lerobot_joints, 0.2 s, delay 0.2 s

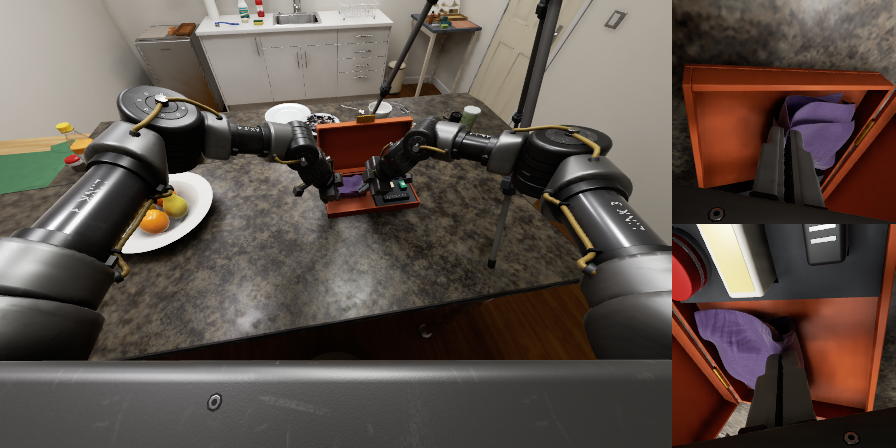R joints 83 22 -100 76 -47 -5 40, 669 -92 53, 31 38 -87, -91 -14 -39, 2. L joints 92 6 -117 78 -42 -12 78, 652 -1 52, 41 -27 -87, 91 15 38, 3. Torso joints 927. Base. Head 0 54. Camera 124 0 603, 59 0 -81, 0 -100 0
{"right_j1.pos": 83.5, "right_j2.pos": 21.8, "right_j3.pos": -99.6, "right_j4.pos": 76.2, "right_j5.pos": -47.4, "right_j6.pos": -4.7, "right_j7.pos": 40.0, "right_grip.pos": 2, "left_j1.pos": 91.9, "left_j2.pos": 5.6, "left_j3.pos": -116.6, "left_j4.pos": 78.3, "left_j5.pos": -42.2, "left_j6.pos": -12.2, "left_j7.pos": 78.2, "left_grip.pos": 3, "t1.pos": 927.0, "forward.pos": 0.0, "left.pos": 0.0, "turn_left.pos": 0.0, "pan.pos": -0.1, "tilt.pos": 54.1}

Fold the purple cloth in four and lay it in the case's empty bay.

{"right_j1.pos": 81.0, "right_j2.pos": 24.7, "right_j3.pos": -99.8, "right_j4.pos": 83.8, "right_j5.pos": -46.7, "right_j6.pos": -9.4, "right_j7.pos": 42.0, "right_grip.pos": 5, "left_j1.pos": 89.6, "left_j2.pos": 6.2, "left_j3.pos": -116.4, "left_j4.pos": 84.1, "left_j5.pos": -42.5, "left_j6.pos": -17.8, "left_j7.pos": 80.9, "left_grip.pos": 5, "t1.pos": 927.5, "forward.pos": -0.1, "left.pos": 0.0, "turn_left.pos": 0.0, "pan.pos": -0.1, "tilt.pos": 54.1}
